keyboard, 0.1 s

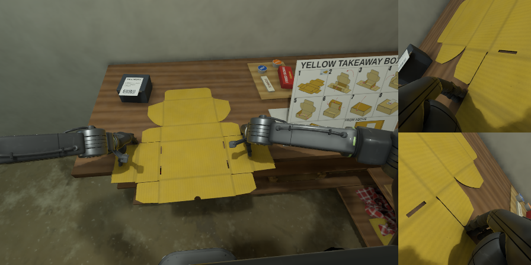R 176 584 384, 17 98 -6, -7 8 99, 81, tips 13 -10 103, 17 89 104, 3 90 105, -11 90 102, -24 88 86. L -256 584 345, -12 99 -5, -25 -8 -97, 81, tips 13 11 103, 20 -88 104, 6 -89 105, -8 -33 56, -17 -32 51. Base. Head -5 53. Camera 1419, 0 80 60, 100 0 0

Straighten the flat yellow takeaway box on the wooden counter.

R> a1 L> index -1 -1 0
